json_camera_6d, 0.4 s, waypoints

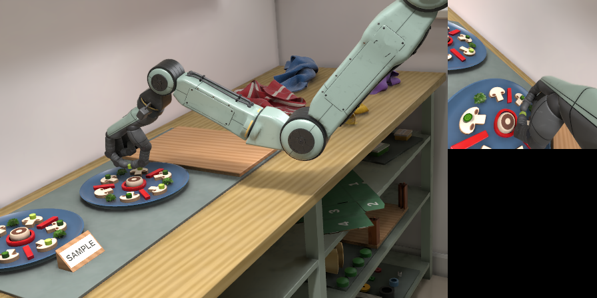R -230 48 1611, 8 93 35, -90 -8 43, 1, tips 22 40 129, 25 67 131, 8 53 81, -13 50 71. Base. Camera 627, -10 -93 -34
{"arm": {"position": [-0.230, 0.048, 1.611], "rotation": [-0.434, 0.349, -0.830, -0.897, -0.081, 0.435], "gripper": 0.001, "thumb": [0.022, 0.040, 0.129], "index": [0.025, 0.067, 0.131], "middle": [0.008, 0.053, 0.081], "ring": [-0.013, 0.050, 0.071]}, "base": [0.000, 0.000, 0.000]}

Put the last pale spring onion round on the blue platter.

{"arm": {"position": [-0.290, 0.081, 1.568], "rotation": [-0.433, 0.347, -0.832, -0.898, -0.087, 0.431], "gripper": 0.000, "thumb": [0.022, 0.042, 0.128], "index": [0.025, 0.065, 0.130], "middle": [0.008, 0.053, 0.080], "ring": [-0.013, 0.050, 0.071]}, "base": [0.000, 0.000, 0.000]}
